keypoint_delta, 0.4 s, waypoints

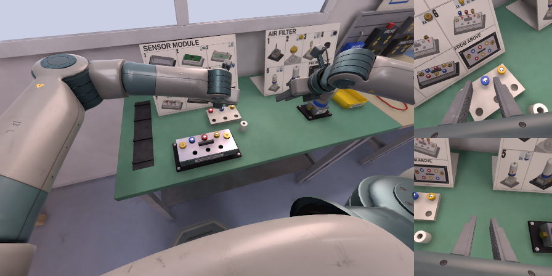R 311 393 497, -10 79 60, 99 1 16, 28. L 61 434 517, 12 76 63, 98 0 -19, 43. Camera 1375, 0 80 60, 100 0 0

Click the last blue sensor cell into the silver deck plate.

R500500500500499500500499500 L504502511502499499503500501
